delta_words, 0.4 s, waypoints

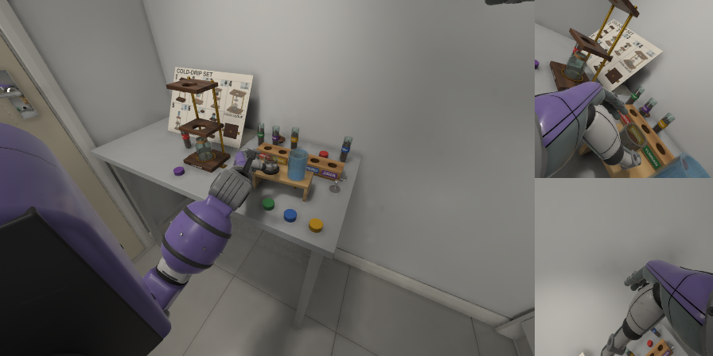R 148 -34 221, -37 14 92, 91 -15 39, 96, tips 15 -12 123, 21 106 124, 4 106 125, -13 107 122. L -9 346 517, 69 38 61, 66 0 -75, 64, tips 15 -7 124, 24 -87 126, 7 -86 125, -10 -40 66. Base. Camera 450, 0 63 78, 100 0 0

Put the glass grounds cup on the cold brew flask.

R right 0 L right 14 down 10 away 12 open 1t500500500i500500500m500500500r500500501
